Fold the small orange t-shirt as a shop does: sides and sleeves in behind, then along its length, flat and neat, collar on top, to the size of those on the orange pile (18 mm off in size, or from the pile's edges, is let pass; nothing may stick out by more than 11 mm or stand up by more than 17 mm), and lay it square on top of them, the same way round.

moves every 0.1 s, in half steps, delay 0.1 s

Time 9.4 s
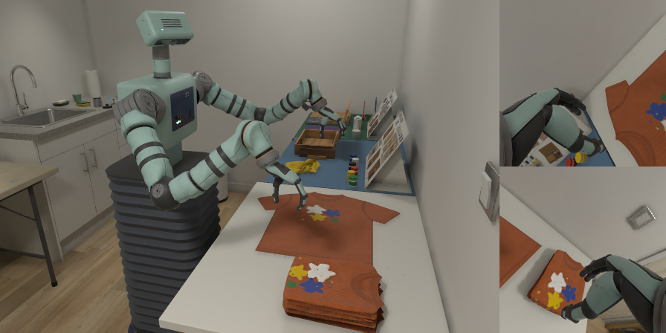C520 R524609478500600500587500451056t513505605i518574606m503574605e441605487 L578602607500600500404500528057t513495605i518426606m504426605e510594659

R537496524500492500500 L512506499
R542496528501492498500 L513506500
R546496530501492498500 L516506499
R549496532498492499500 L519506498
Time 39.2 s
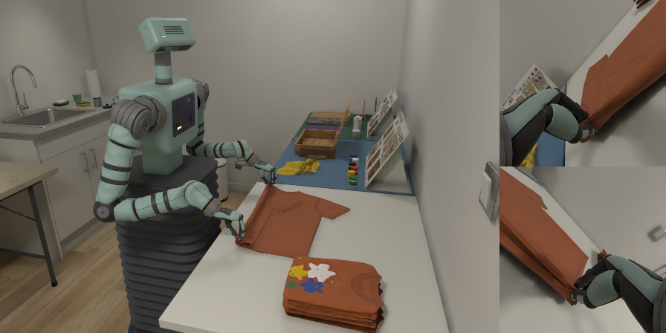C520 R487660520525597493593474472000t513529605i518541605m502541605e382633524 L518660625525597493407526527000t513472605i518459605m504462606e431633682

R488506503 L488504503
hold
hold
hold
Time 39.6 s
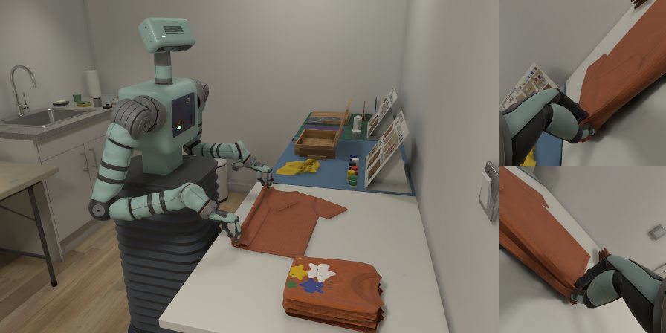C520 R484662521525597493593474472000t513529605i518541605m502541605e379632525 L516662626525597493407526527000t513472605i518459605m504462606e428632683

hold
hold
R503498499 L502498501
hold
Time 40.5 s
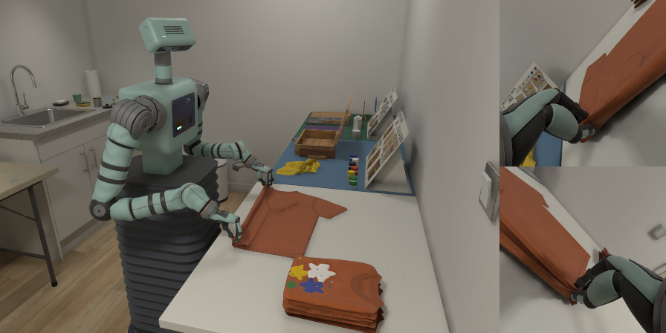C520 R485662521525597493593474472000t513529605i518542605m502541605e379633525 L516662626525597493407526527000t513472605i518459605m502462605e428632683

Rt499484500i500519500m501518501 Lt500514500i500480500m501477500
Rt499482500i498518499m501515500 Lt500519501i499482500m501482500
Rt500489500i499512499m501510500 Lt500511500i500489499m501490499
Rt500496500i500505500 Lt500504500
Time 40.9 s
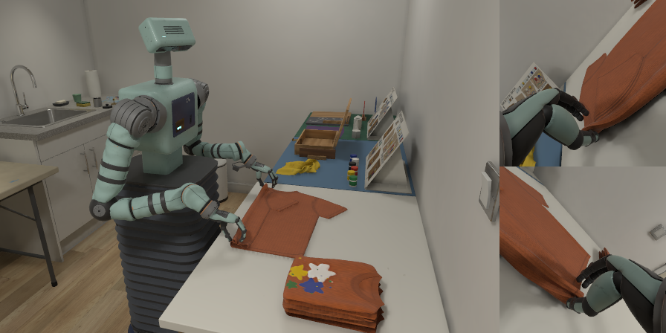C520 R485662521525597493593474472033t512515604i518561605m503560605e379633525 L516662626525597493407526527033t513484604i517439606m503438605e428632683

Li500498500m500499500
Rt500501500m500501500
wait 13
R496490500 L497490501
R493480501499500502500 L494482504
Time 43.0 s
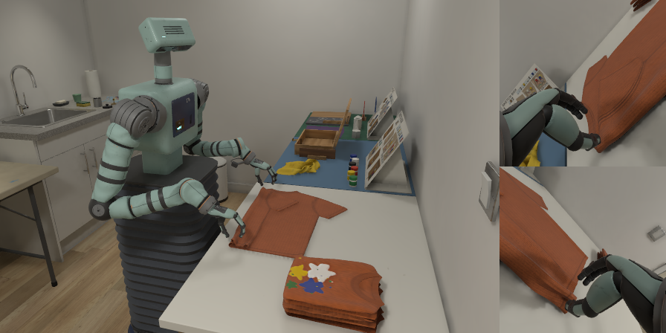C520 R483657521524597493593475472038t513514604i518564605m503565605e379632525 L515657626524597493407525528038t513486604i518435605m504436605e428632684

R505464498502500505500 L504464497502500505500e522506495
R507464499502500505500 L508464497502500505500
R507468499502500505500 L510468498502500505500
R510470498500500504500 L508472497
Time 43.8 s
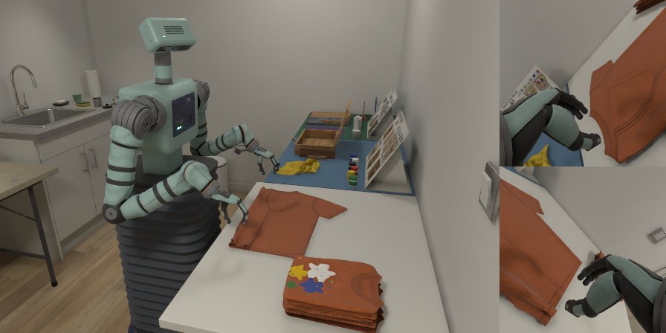C520 R486645521517598495594482472038t513514604i518564605m503565605e389636524 L517645626517598495406518528038t513486604i518435605m504436605e437635679

L500496500
hold
hold
R507504499501500503500
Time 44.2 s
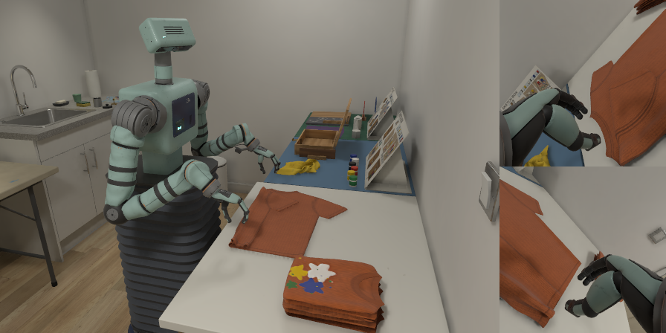C520 R486644521517598494594482472038t513514604i518564605m503565605e390636524 L518644626517598495406518528038t513486604i518435605m504436605e438635679

R514512498502500505500
R517516497504500506500
R519518498503500508500
R519522498503500508500
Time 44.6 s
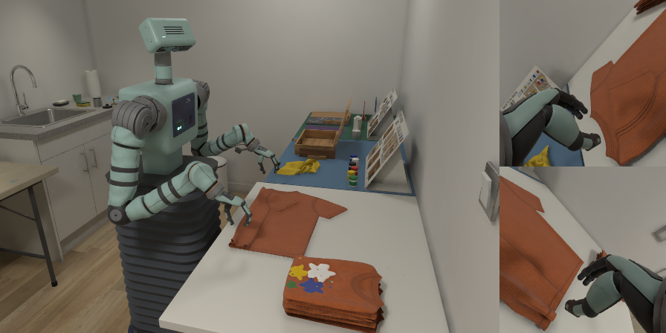C520 R489647520514599496595486472038t513514604i518564605m503565605e393637524 L518645626517598495406518528038t513486604i518435605m504436605e438635679

R519526498503500508500
R517528497502500510500
R512530497502500510500
R509532500503500508500
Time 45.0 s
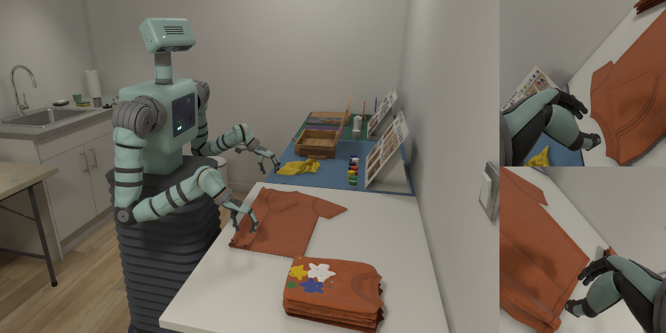C520 R493654520506600498596493472038t513514604i518564605m503565605e399638524 L518645626517598495406518528038t513486604i518435605m504436605e438635679

R504530500504500506500
R503528499
R500524500501500503500
R498522499
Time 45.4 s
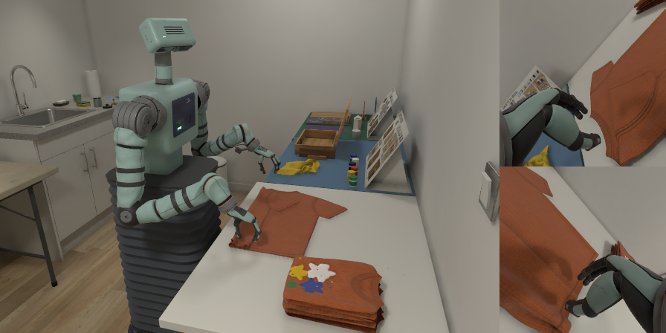C520 R494661519502600500596498472038t513514604i518564605m503565605e400638524 L518645626517598495406518528038t513486604i518435605m504436605e438635679

R500518500499500502500
hold
R500500500
hold
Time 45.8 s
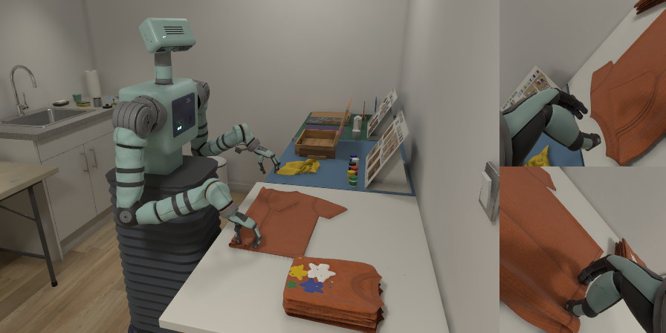C520 R494665519500600500596500472038t513514604i518564605m503565605e400638524 L518645626517598495406518528038t513486604i518435605m504436605e438635679

hold
hold
hold
R497496501
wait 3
R500498500t500505500i500495500m500495500
R500500500
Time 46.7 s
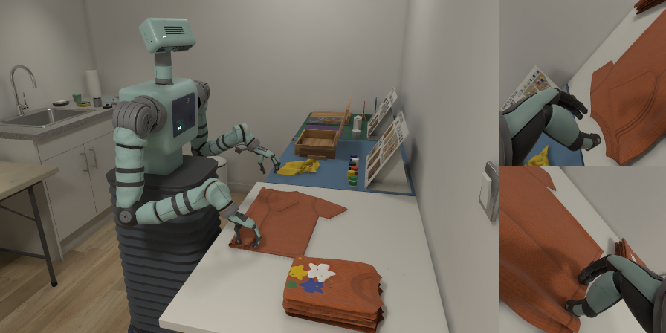C520 R494665519500600500596500472037t513514604i518564605m503565605e400638524 L518645626517598495406518528038t513486604i518435605m504436605e438635679

R500500500502502501500i500495500m500495500
R500500500t500504500i500495500m500495500
Rt500504500i500495500m500495500
Rt500504500i500495500m500495500
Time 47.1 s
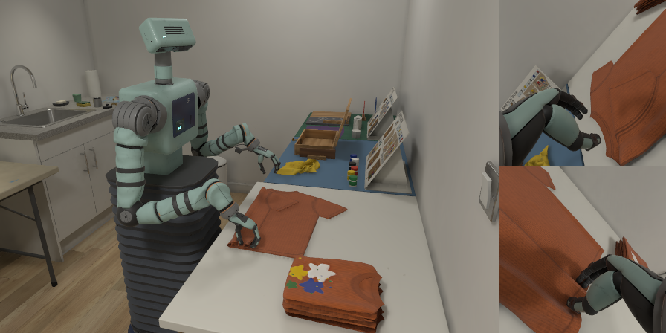C520 R494666519499600501596501471025t513520604i518557605m503558605e400638524 L518645626517598495406518528038t513486604i518435605m504436605e438635679

Rt500504500i500495500m500495500
R498498499t500504500i500495500m500495500
Rt500504500i500495500m500495500
Rt500504500i500494500m500495500
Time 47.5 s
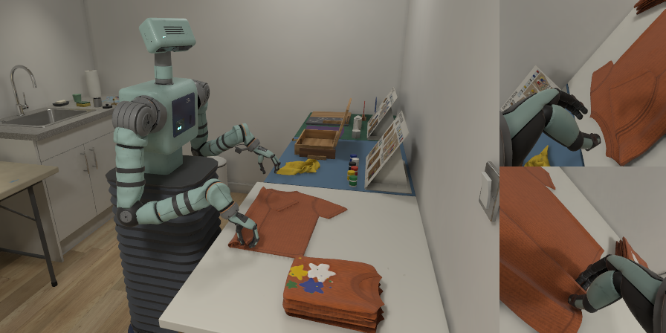C520 R494666519499600501596501471015t513524605i518551606m503552605e400638524 L518645626517598495406518528038t513486604i518435605m504436605e438635679

Rt500505500i500494500m500495500
Rt500505500i500494500m500495500
Rt500505500i500494499m500495500
Rt499505500i500493499m500494500
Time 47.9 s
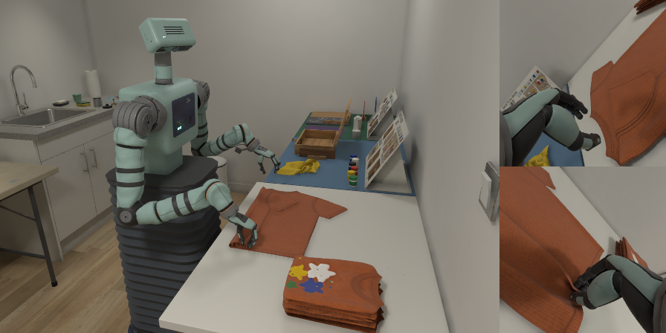C520 R494666519499600501596501471004t513529605i518545606m503546606e400638524 L518645626517598495406518528038t513486604i518435605m504436605e438635679

Rt499506500m500494500
Rt500507499m500494499
Rt500506499m500498499
Rt501516494i498489495m501495497
Rt503526488i497483491m501492495
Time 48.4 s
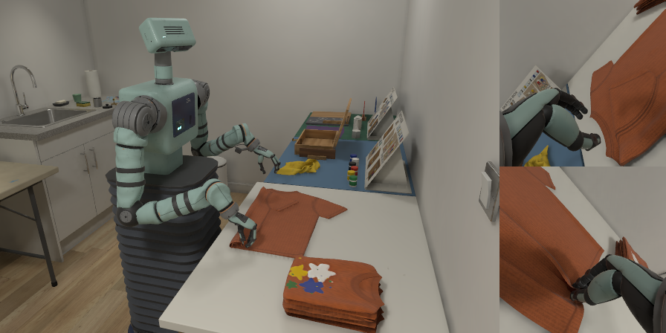C520 R494666519499600501596501471000t513530606i519542605m503540606e400638524 L518645626517598495406518528038t513486604i518435605m504436605e438635679

Rt504533483i495479489m501489494
hold
Ri496479488
hold
hold
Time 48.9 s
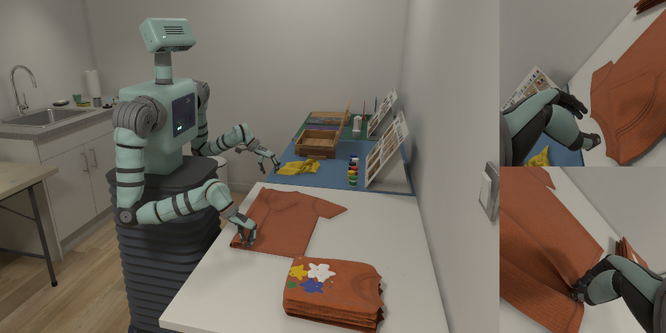C520 R494666519499600501596501471000t513532605i518540605m504539605e400638524 L518645626517598495406518528038t513486604i518435605m504436605e438635679

R500492500
R501488498
R503484499499498497500
R503482499
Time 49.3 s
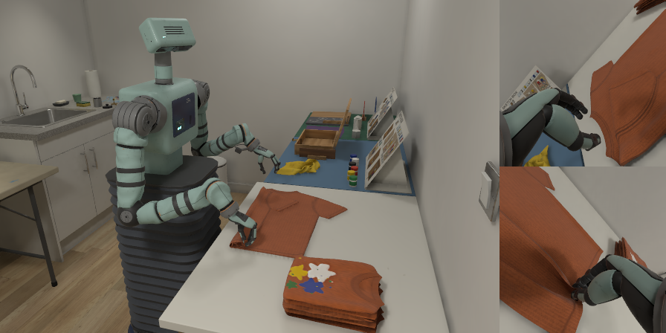C520 R495664519500600501596500471000t512532605i518540605m504539605e401638524 L518645626517598495406518528038t513486604i518435605m504436605e438635679

R501480498
R501478498
R501478498
R501478498
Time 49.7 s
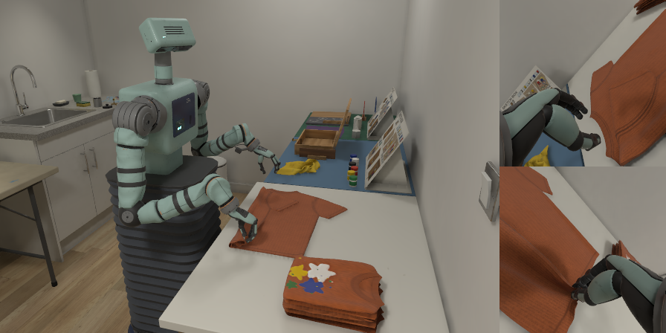C520 R495660519500600500596500472000t512532605i518540605m504539605e402638524 L518645626517598495406518528038t513486604i518435605m504436605e438635679

R501480498
R500482500
R500482500
R500484500
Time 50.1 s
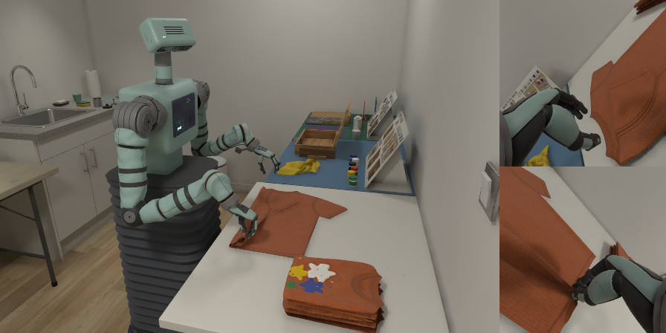C520 R495657518501600500596500472000t512532605i518540605m504539605e404638524 L518645626517598495406518528038t513486604i518435605m504436605e438635679

hold
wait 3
R498496499
R497490501
R497486501
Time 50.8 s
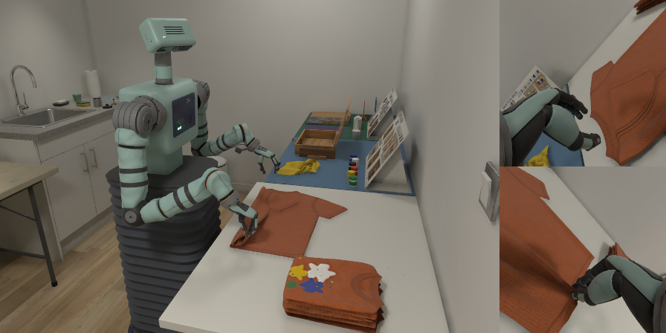C520 R496655518500600500596500472000t512532605i518540605m504539605e405638524 L518645626517598495406518528038t513486604i518435605m504436605e438635679

R495484502
R493482501e502498496
R493482501499500502500e502498490
R492482503e501498487
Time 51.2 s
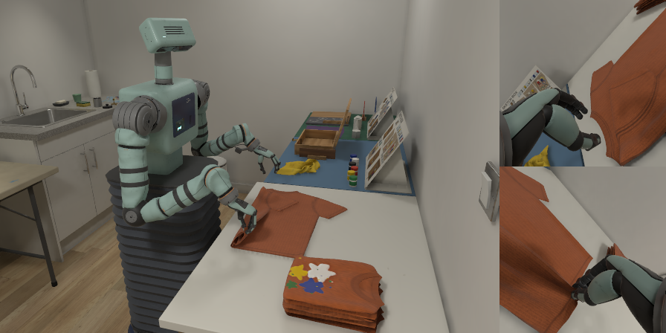C520 R495653519500600500596500472000t512532605i518540605m504539605e405638524 L518645626517598495406518528038t513486604i518435605m504436605e438635679

R491482505e498498486
R489482504e497496488
R485480504e495498496
R482480505
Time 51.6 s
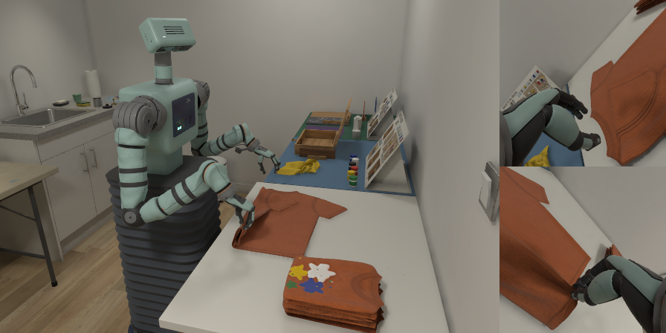C520 R493649519500600500596500472000t512532605i518540605m504539605e405638521 L518645625517598495406518528038t513486604i518435605m504436605e438635679

R481482507
R481486509
R481498507499500497500
R483508508498500495500
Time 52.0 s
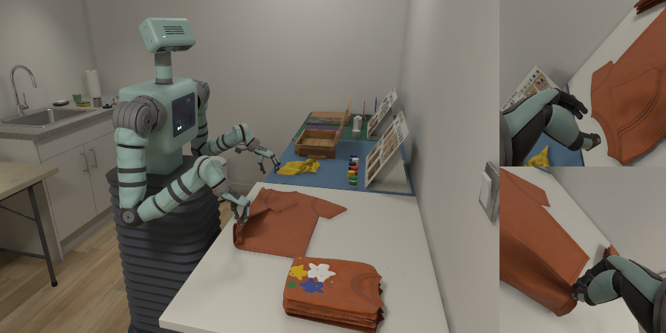C520 R489646521500600500596500472000t512532605i518540605m504539605e403638523 L518645626517598495406518528038t513486604i518435605m504436605e438635679

R484520506498500495500
R487526505498500495500
R492526503498500495500
R496524503498500495500
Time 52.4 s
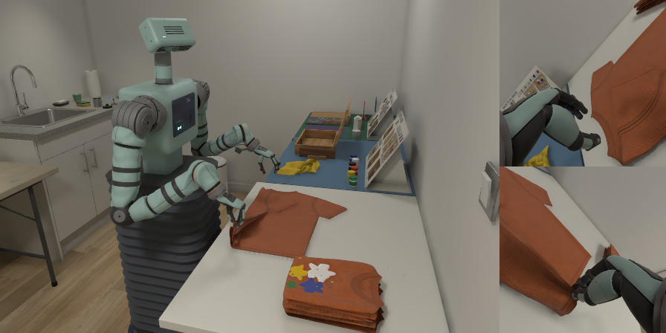C520 R486649522503600499596496472000t512532605i518540605m504539605e395637522 L518645626517598495406518528038t513486604i518435605m504436605e438635679

R500522500498500495500
R500522500498500495500
R500520500498500495500
R501518498500500496500
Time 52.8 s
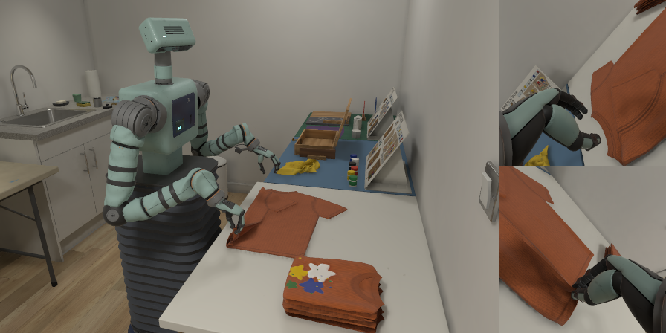C520 R486656522508600497596492472000t512532605i518540605m504539605e390635521 L518645626517598495406518528038t513486604i518435605m504436605e438635679

R503514499500500496500
R503512499
R504512497499500497500
R505512498500500496500
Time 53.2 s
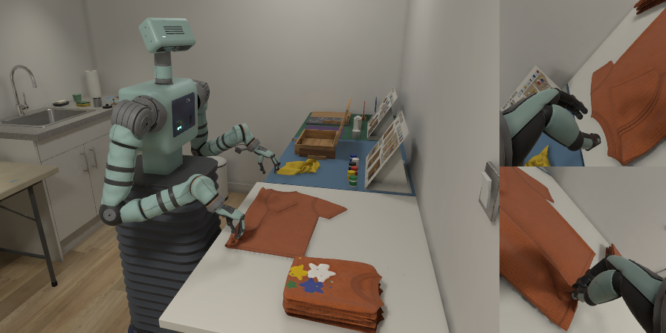C520 R487660522511599496595489472000t512532605i518540605m504539605e388635520 L518645626517598495406518528038t513486604i518435605m504436605e438635679

R505510498
R504508500499500497500
R502504501
R500500500
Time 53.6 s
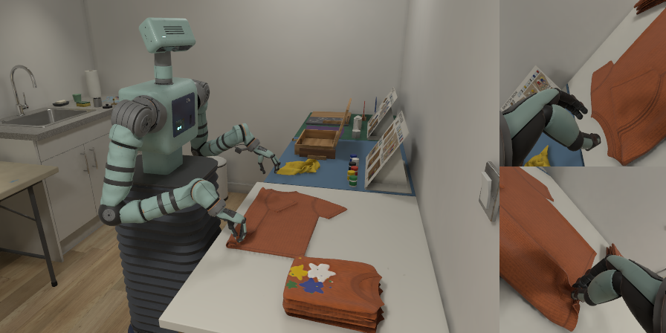C520 R488663522513599496595486472000t512532605i518540605m504539605e388634520 L518645625517598495406518528038t513486604i518435605m504436605e438635679

hold
hold
R504498497
R506498496
R509496495
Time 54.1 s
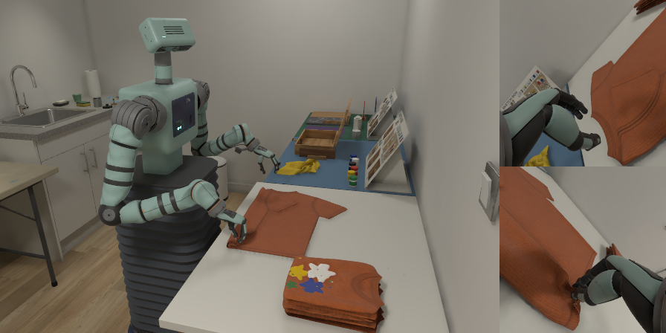C520 R488663521513599496595486472000t512532605i518540605m504539605e388634520 L518645626517598495406518528038t513486604i518435605m504436605e438635679

R512496493
R512498493
R511498492
R510498493
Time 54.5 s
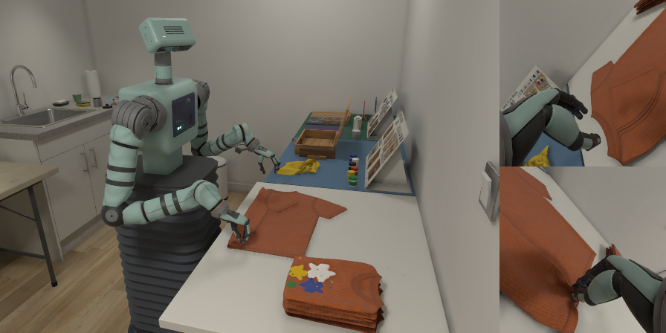C520 R491663520513599496595486472000t512532605i518540605m504539605e391635519 L518645626517598495406518528038t513486604i518435605m504436605e438635679

R506498496
R504498497
hold
hold
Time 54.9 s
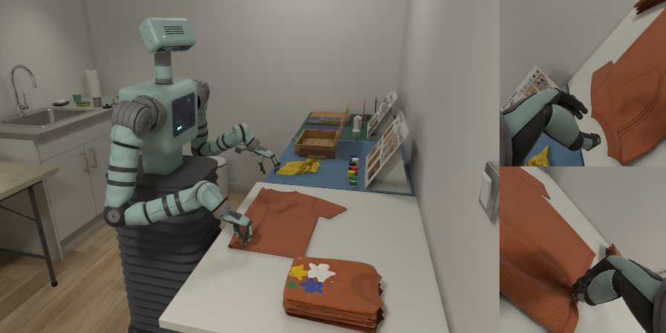C520 R493663519513599496595486472000t512532605i518540605m504539605e392635518 L518645625517598495406518528038t513486604i518435605m504436605e438635679

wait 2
Rt504528486i497483490m500493495
Rt502511495i499501500m499506500
Rt500490499i500517501m499517501
Rt500482500i500521500m499522500
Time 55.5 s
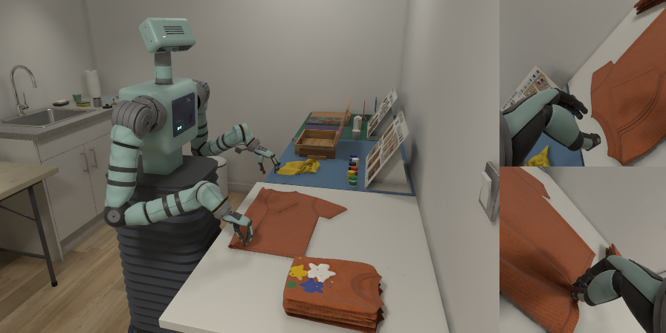C520 R493663519513599496595486472000t513533604i518544606m505542605e392635518 L518645626517598495406518528038t513486604i518435605m504436605e438635679

Rt500478500i499519499m499517499
Rt500487500m499511499
Rt500496500i500504500
hold
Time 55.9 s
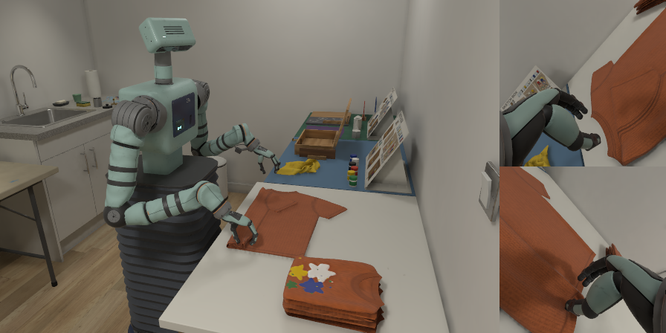C520 R493663519513599496595486472037t513514604i517564605m503563605e392635518 L518645626517598495406518528038t513486604i518435605m504436605e438635679

hold
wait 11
R504486500
R512476497
R520470496502500501500e527502489
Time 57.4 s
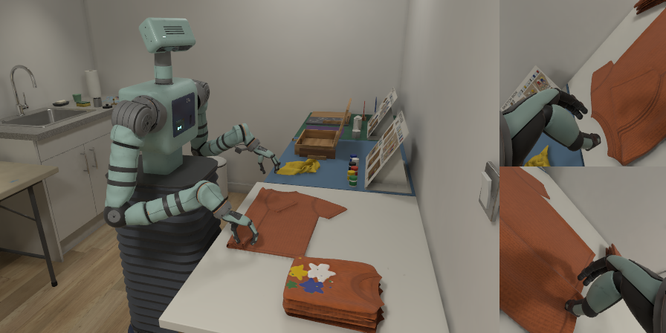C520 R493663519513599496595486472037t513514604i518564605m503564605e393635518 L518645625517598495406518528038t513486604i518435605m504436605e438635679

R523466493
R526462492501500503500
R528460491500500504500
R527462490500500504500
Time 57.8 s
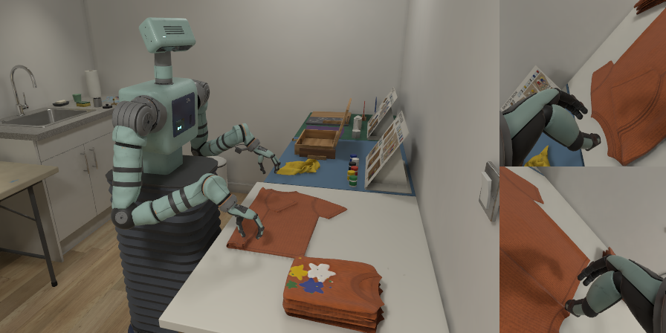C520 R498656517512599497595488472037t513514604i518564605m503564605e400636516 L518645625517598495406518528038t513486604i518435605m504436605e438635679

R524464491501500503500
R521468492501500503500
R516476494501500503500
R508486497
